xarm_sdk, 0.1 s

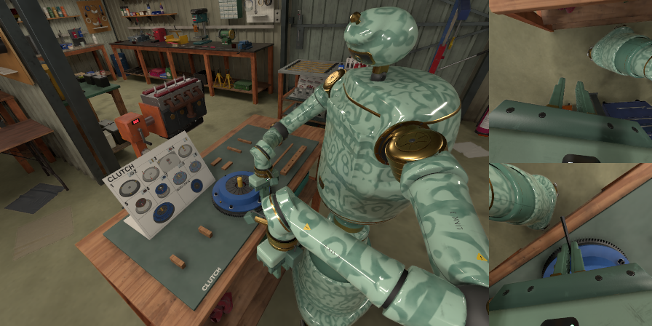R 362 -6 90, -1 10 -99, 82 57 5, 5. L 347 349 208, 0 0 -100, -79 -62 0, 21. Base. Camera 399 642 750, 4 -80 -59, -100 0 -7
right.set_servo_cartesian([361.7, -6.0, 89.9, 177.0, -5.2, 125.0])
right.set_gripper_position(37)
left.set_servo_cartesian([346.8, 349.3, 208.1, -179.8, -0.2, -51.9])
left.set_gripper_position(163)
base.move(0.0, 0.0, 0.0)

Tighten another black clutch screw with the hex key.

right.set_servo_cartesian([361.7, -6.4, 87.9, 176.9, -5.4, 125.0])
right.set_gripper_position(0)
left.set_servo_cartesian([346.9, 349.4, 208.0, -179.8, -0.2, -51.9])
